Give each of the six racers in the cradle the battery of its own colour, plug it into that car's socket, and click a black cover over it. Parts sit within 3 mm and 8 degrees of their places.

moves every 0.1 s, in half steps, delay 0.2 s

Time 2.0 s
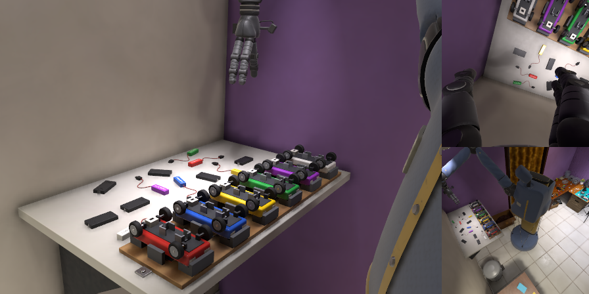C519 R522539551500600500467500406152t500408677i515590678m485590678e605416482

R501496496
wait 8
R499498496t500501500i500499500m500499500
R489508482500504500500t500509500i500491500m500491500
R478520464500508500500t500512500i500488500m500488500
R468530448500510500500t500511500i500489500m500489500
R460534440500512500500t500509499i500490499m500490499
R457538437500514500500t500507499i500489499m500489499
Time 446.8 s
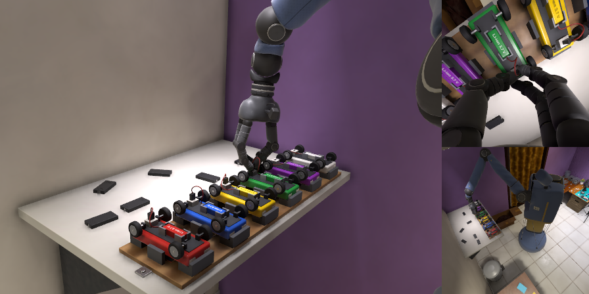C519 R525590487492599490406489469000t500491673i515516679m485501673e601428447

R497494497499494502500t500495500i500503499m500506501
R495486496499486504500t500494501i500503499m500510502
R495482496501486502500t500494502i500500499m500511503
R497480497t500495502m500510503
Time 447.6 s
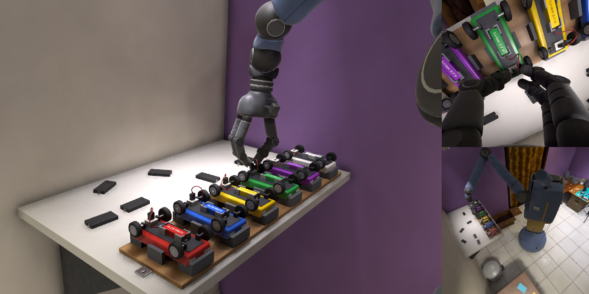C519 R524586487491599489408488463015t500481676i515519678m485517677e601426445

hold
Rm500500501
Rm500499500
R498498493502498499500
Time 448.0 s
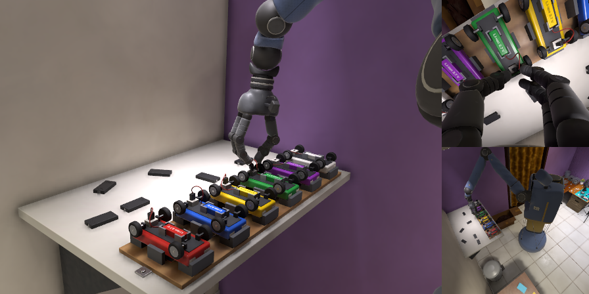C519 R524586487491599489407488465015t500481676i515518678m485518678e601426445

R493500488505496497500
R493506488507496496500
R497510491508496494500
R499512496508496494500
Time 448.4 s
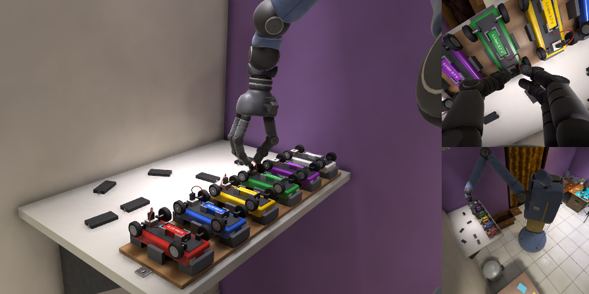C519 R523586486493599492408491462015t500481676i515518678m485518678e599425445

R499510498505496497500
R500506500505496497500
R503502503505494497500
R505498504505496497500
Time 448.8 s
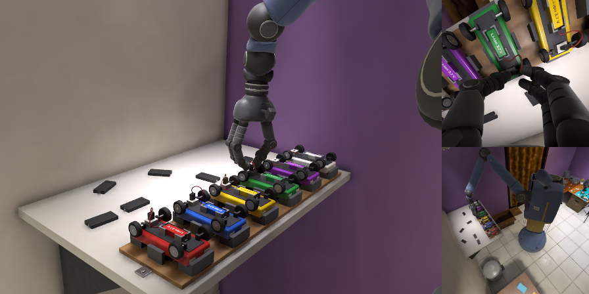C519 R522589486497600496409495459015t500481676i515518678m485518678e595425446

R506496502
R506492502503500497500
R507490504505500497500
hold
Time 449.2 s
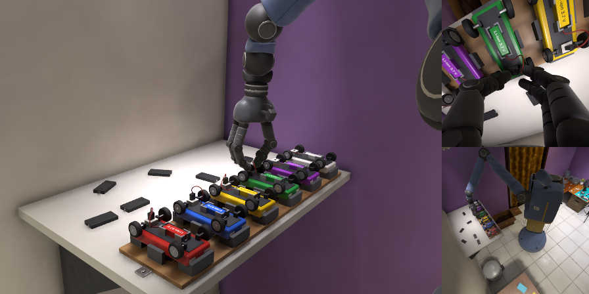C519 R523589487499600499409499458015t500481676i515518678m485518678e594424445

Ri500499499
hold
R502498499
R502498499501500498500
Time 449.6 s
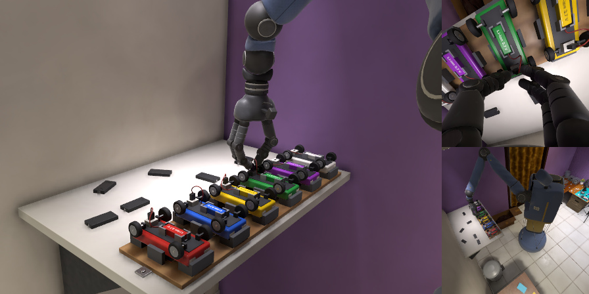C519 R524588487499600500409499458015t500481676i515518678m485518678e594423445

Ri500499500
hold
hold
hold
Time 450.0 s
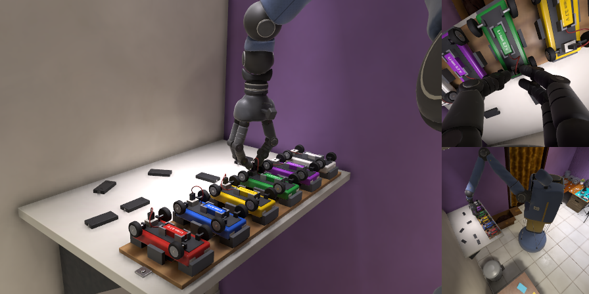C519 R524588488500600500409500458014t500481676i515517678m485518678e593423445

hold
Ri500501500
hold
hold
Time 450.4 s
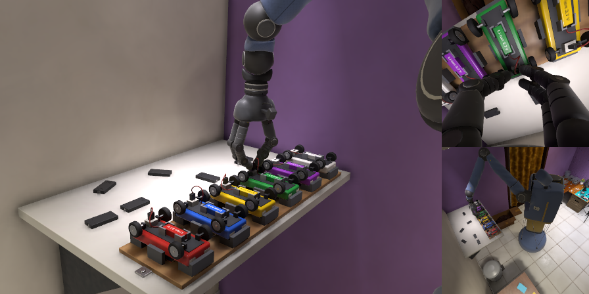C519 R524588487500600500409500458014t500481676i515517678m485518678e593423445

hold
R502496499t500504500i500496500m500495500
R502496501502500499500
Rt500504500m500495500
